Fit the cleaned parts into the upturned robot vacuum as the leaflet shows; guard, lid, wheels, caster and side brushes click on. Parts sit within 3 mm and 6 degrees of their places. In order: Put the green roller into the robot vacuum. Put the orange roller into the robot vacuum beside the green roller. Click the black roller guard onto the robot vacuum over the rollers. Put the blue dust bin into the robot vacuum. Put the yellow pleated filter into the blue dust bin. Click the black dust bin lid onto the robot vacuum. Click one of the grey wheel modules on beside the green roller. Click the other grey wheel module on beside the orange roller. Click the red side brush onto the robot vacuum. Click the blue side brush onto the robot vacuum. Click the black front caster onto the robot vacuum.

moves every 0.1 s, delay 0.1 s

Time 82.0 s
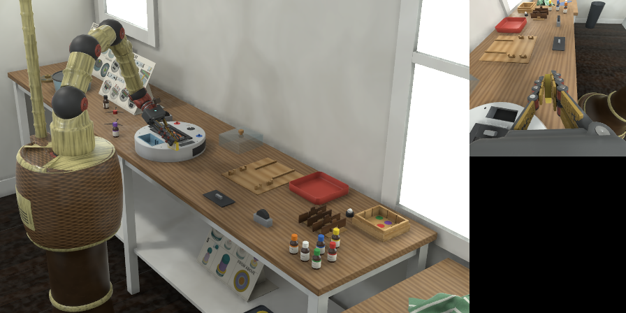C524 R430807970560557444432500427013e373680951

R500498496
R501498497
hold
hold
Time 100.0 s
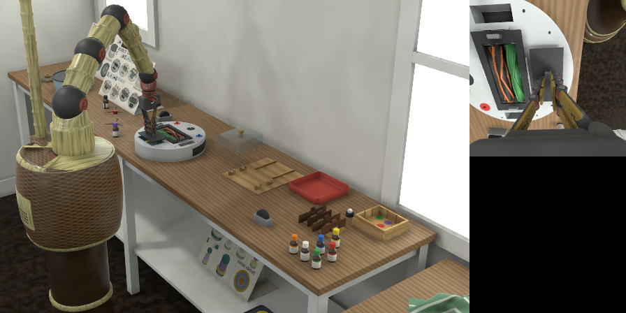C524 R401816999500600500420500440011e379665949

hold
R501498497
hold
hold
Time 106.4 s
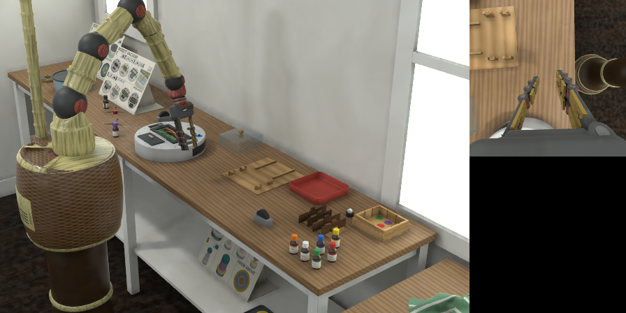C524 R454803943524592469421500438040e402650920

R533499454493501495500
R533500455493501495500
R533501455493501495500
R532501455494500494500
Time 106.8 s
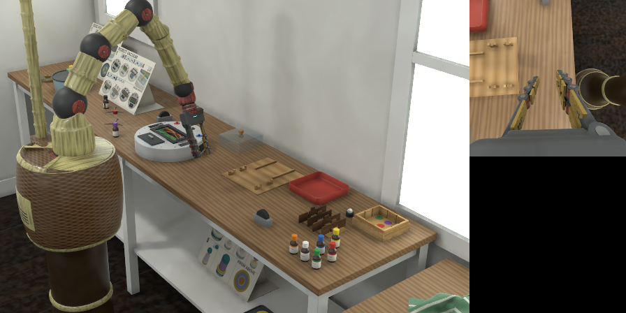C524 R470804922529587460420499440040e410653914

R532501455494500494500
R532502454494500494500
R533503455493500495500
R533504455493499495500
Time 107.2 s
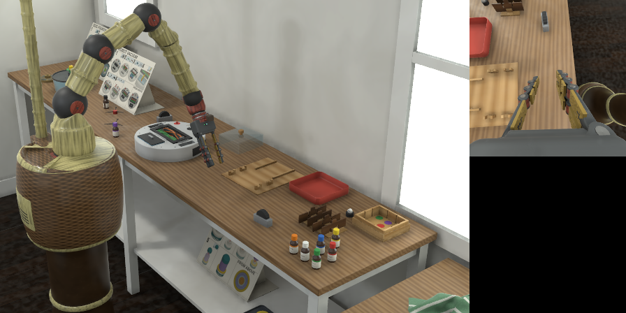C524 R482805905535582454420500440040e418657907

R533504455494499494500
R532505455494499494500
R532505455494499495500
R532505456494498495500
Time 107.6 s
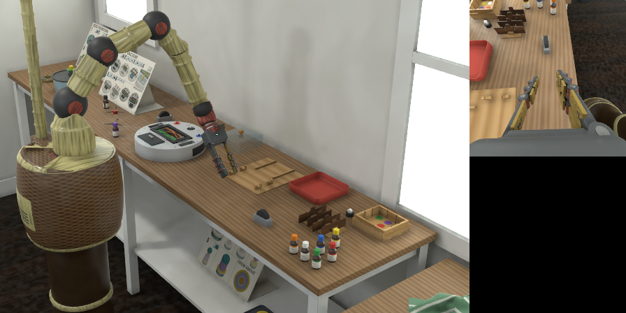C524 R498808884541574446421499439040e427663899

R533505456494498494500
R532506456494498494500
R532507456494497494500
R531506457494497494500
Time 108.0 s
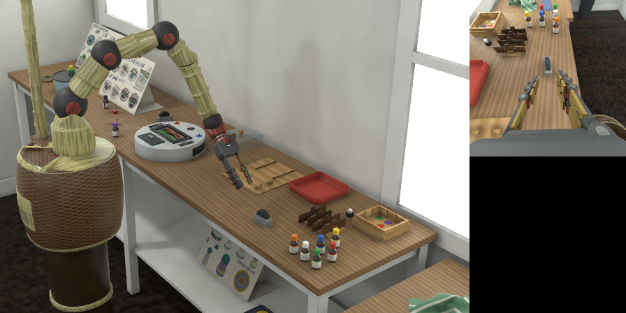C524 R511810868547567442422500437040e435671889

R528506460494497495500
R525504466495497495500
R517503475496498496500
R510501485
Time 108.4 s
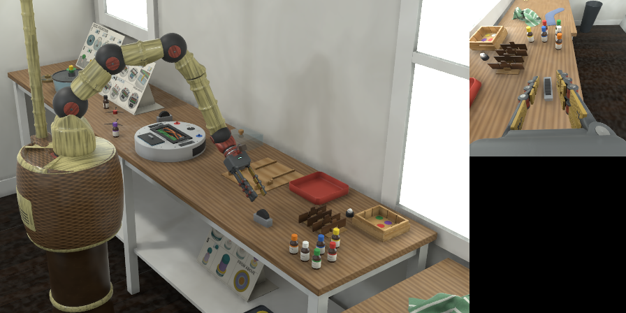C524 R523813852553560440425500434040e441678881

R504500494499499499500
hold
R499498500
hold
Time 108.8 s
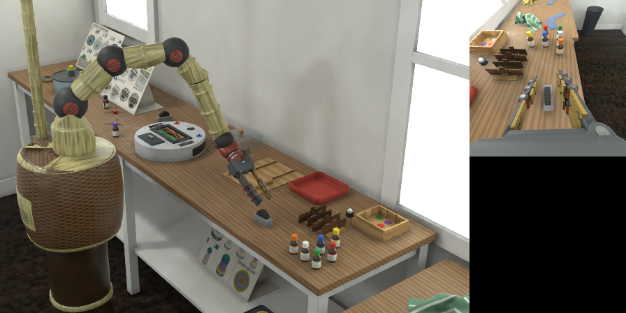C524 R525814849554558439425500433040e442680880

hold
hold
R498498501
R497498502
hold
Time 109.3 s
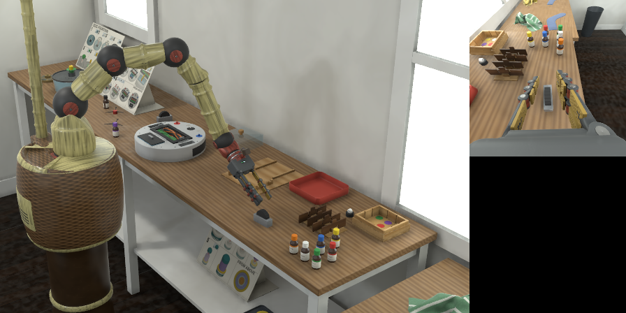C524 R526814849554558439426500433040e442680880

hold
hold
R499503501
R498509502
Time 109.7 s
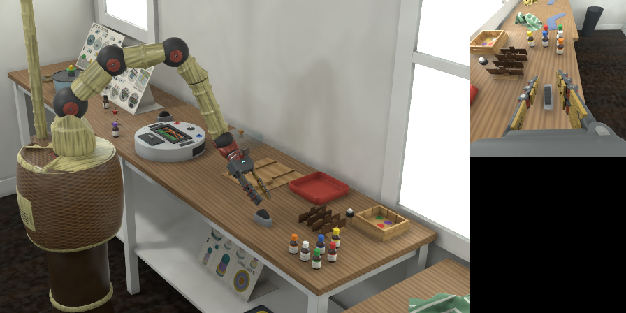C524 R525814850554558439426500433040e442680880

R498517502
R498522503500499499500
R498524503
R498520502
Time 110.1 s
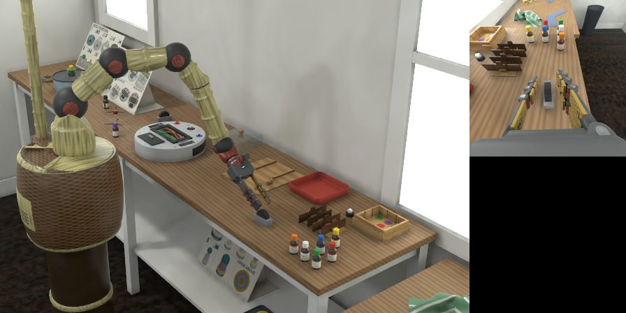C524 R525824851555558440426500433040e445688882

R498513501
R498506501
R498501500
Re510503503
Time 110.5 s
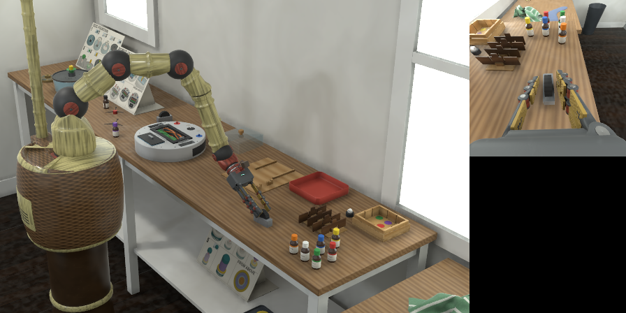C524 R525829851555558440426501433040e446692882

Re509502504
hold
hold
R498497501
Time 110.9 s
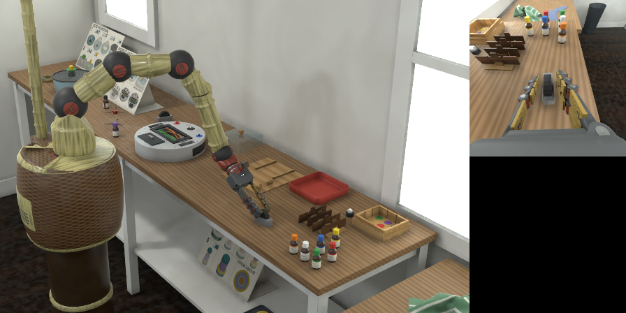C524 R525829851555558440426500433040e447692882

R498496501499500500460
hold
R499498500500500500500
hold
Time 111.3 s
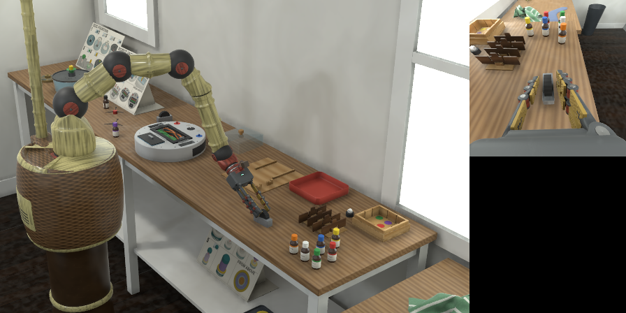C524 R525828851555558439426500433040e446692883

R499498500
hold
hold
hold
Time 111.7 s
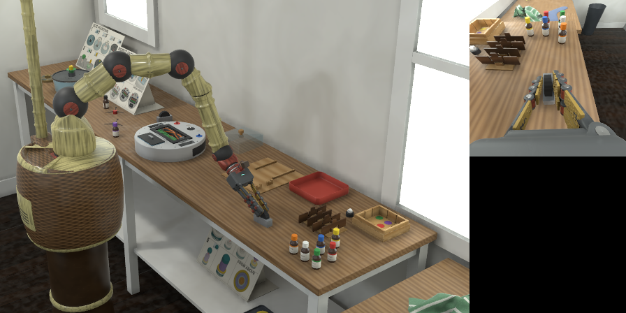C524 R525828851555558440426500433018e446692882

hold
hold
hold
hold
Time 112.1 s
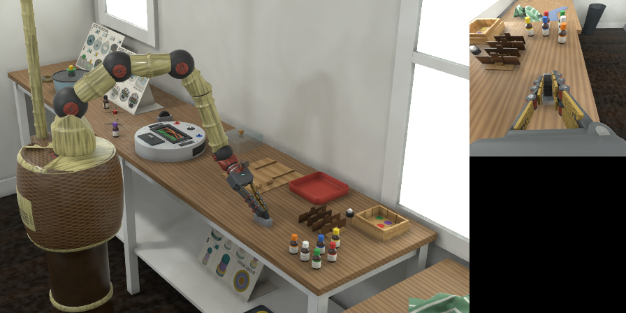C524 R525828851555558440426500433017e446692882

R498494500
R498488501
R496480506500499500500
R492475512500497500500
R486471522500494500500
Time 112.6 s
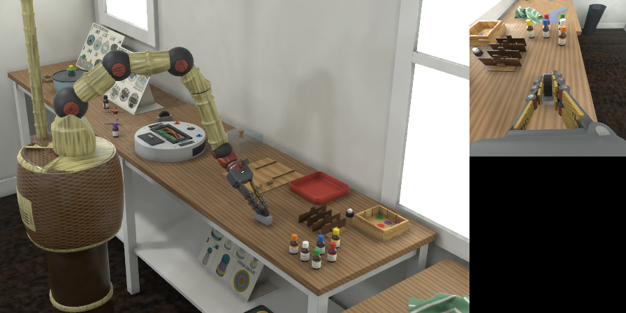C524 R524822854556558441428500431017e444685883

R482470531500492500500
R478471538499491500500
R476473542499490500500
R476475544500489500500
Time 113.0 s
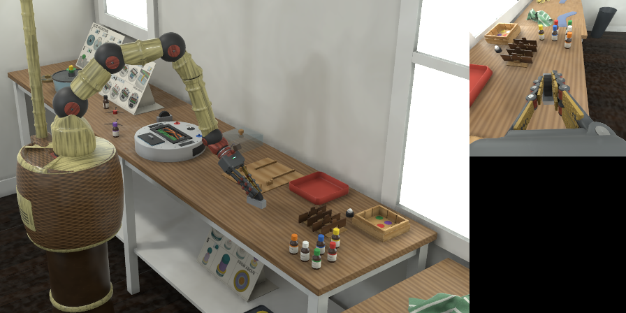C524 R516811867563558448436500423017e434672890

R475479544500488500500
R474485546500487500500
R473491548500487500500
R473495549500486500500
